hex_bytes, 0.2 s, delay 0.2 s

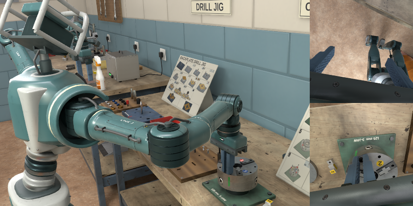R 185 519 907, -2 100 2, -51 -2 86, 9. L -334 317 1448, 0 100 0, 54 0 -84, 110. Base. Camera 628, -2 31 95, 100 7 0

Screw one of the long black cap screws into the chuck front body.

7FD7FD802802803D9EFF2800800800800800800000800800800
